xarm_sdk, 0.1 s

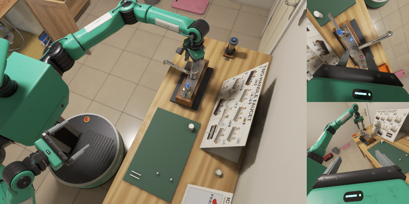R 389 -54 1180, 27 90 -35, 91 -36 -23, 110. L 635 505 1016, -6 -9 -99, -77 64 -1, 52. Base. Camera 798 -145 1937, -24 38 -90, 91 40 -7
right.set_servo_cartesian([389.4, -53.5, 1180.1, -147.1, -65.4, 37.9])
right.set_gripper_position(850)
left.set_servo_cartesian([635.0, 504.7, 1016.1, -179.5, -6.3, -129.8])
left.set_gripper_position(400)
base.move(0.0, 0.0, 0.0)

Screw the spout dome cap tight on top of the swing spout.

right.set_servo_cartesian([389.1, -53.3, 1180.2, -147.2, -65.4, 38.0])
left.set_servo_cartesian([623.2, 497.6, 1025.1, -179.4, -9.9, -121.9])
base.move(-0.1, -0.2, 0.0)
